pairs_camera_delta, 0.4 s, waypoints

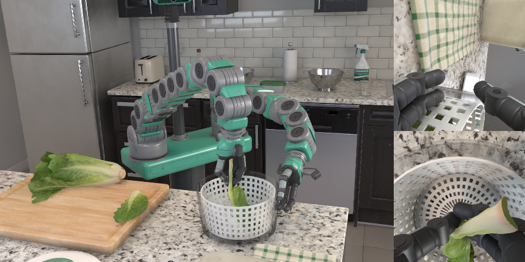R 98 149 1429, -1 92 40, 85 -20 49, 0, tips 0 -7 144, 12 2 145, -12 6 146. L 239 198 1338, -37 68 -63, -24 -72 -65, 30, tips 0 24 146, 12 -23 147, -12 -23 147. Camera 726, -5 -95 -31

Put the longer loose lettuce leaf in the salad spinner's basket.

R: position x=+5 y=+32 z=-2 rotation rx=+0.5 ry=-0.1 rz=+0.0 grip=+1 thumb thumb_x=+0 thumb_y=+6 thumb_z=-3 index index_x=+0 index_y=-3 index_z=-1 middle middle_x=+0 middle_y=-6 middle_z=-2 | L: position x=+0 y=+1 z=+0 rotation rx=+0.0 ry=+0.4 rz=+0.0 grip=-1 thumb thumb_x=+0 thumb_y=+0 thumb_z=+0 index index_x=+0 index_y=+0 index_z=+0 middle middle_x=+0 middle_y=+0 middle_z=+0
